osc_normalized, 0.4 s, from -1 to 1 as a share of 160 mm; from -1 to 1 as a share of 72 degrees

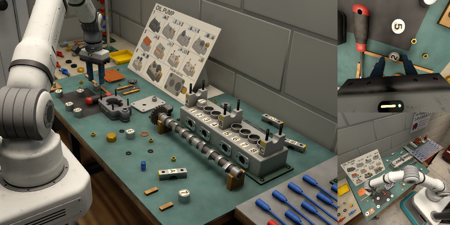R 461 499 47, 0 -1 -100, -40 92 -1, 44. Base. Camera -136 -857 709, 50 72 -48, 83 -56 1

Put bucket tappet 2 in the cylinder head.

[-0.001, 0.002, -0.099, 0.005, -0.007, 0.000, 0.64, 0.000, 0.000, 0.000]
